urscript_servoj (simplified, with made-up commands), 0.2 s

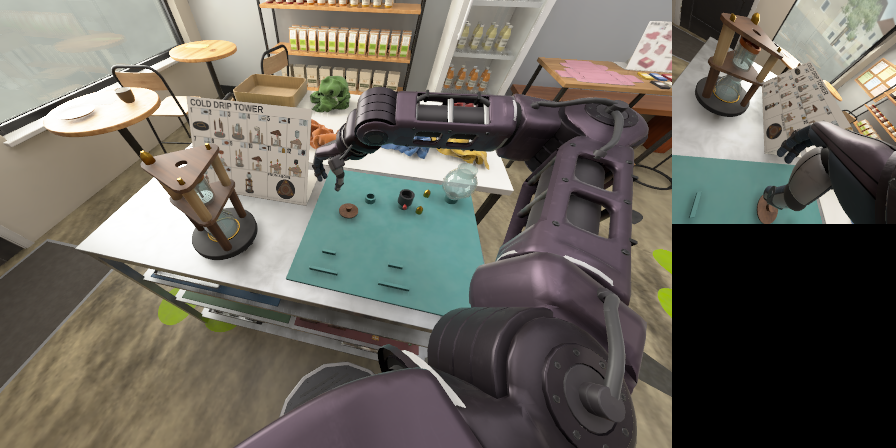R joints 110 68 -104 123 73 -61 46, 472 -206 1055, 0 0 -100, 96 26 0, 37, tips 12 15 104, 20 64 105, 5 65 105, -8 34 56, -18 33 50. Torso joints 680. Base. Head -28 52. Camera 118 -38 1395, 55 -29 -78, -46 -89 0
servoj([1.9177, 1.1854, -1.8229, 2.1503, 1.2693, -1.0712, 0.7981])
rq_move(137)
set_thumb([0.012, 0.015, 0.104])
set_index([0.020, 0.064, 0.105])
set_middle([0.005, 0.065, 0.105])
set_ring([-0.008, 0.034, 0.056])
set_little([-0.018, 0.033, 0.050])
set_torso([0.680])
set_base([0.000, 0.000, 0.0000])
set_head([-0.4811, 0.9003])

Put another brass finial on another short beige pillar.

servoj([1.8842, 1.2987, -1.8285, 2.1102, 1.2407, -1.0576, 0.7298])
set_thumb([0.012, 0.014, 0.104])
set_index([0.020, 0.065, 0.105])
set_ring([-0.008, 0.033, 0.056])
set_little([-0.017, 0.033, 0.049])
set_base([0.000, 0.000, 0.0004])
